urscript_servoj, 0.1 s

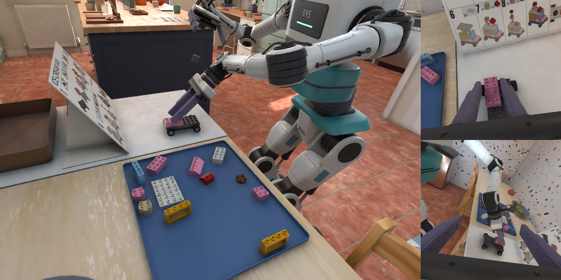R joints 28 53 -4 98 -54 90 -83, 427 -212 1033, 2 95 -31, 91 11 40, 128. L joints 79 14 -103 92 -149 79 100, 599 38 809, 72 9 -69, 13 -99 0, 40. Torso joints 304. Camera 642 804 1233, -19 -80 -57, -98 20 5
servoj([0.4964, 0.9226, -0.0616, 1.7183, -0.9421, 1.5625, -1.4431]) # right
rq_move(0) # right
servoj([1.3868, 0.2417, -1.7959, 1.6111, -2.5955, 1.3749, 1.7392]) # left
rq_move(176) # left
set_torso([0.304])

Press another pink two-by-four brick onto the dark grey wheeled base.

servoj([1.4376, 0.3335, -1.7767, 1.6879, -2.5617, 1.3342, 1.6644]) # left
